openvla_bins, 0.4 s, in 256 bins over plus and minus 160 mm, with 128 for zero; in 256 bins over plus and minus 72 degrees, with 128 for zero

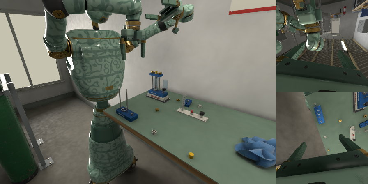R -21 -177 641, 1 92 39, 76 -26 60, 110. L 78 -370 582, -84 22 -49, 50 1 -87, 110. Base. Camera 467, -1 -92 -39

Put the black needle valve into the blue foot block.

128 128 128 128 128 128 255 142 138 130 143 125 122 255 128 128 128
